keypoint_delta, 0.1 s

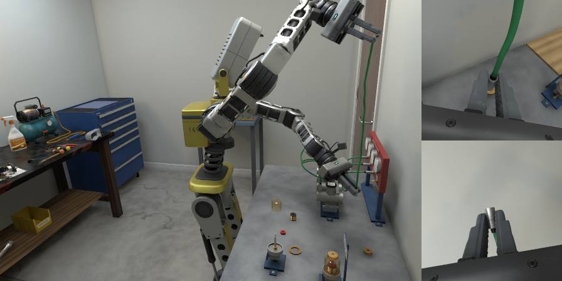R 415 21 804, 55 43 -71, -48 87 16, 11. L 458 526 903, 44 49 -75, -87 2 -49, 11. Base. Camera 725, -2 32 95, 100 7 0

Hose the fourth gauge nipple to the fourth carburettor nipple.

R496525514504515513512494506 L491493511513499506493500495 B500500500
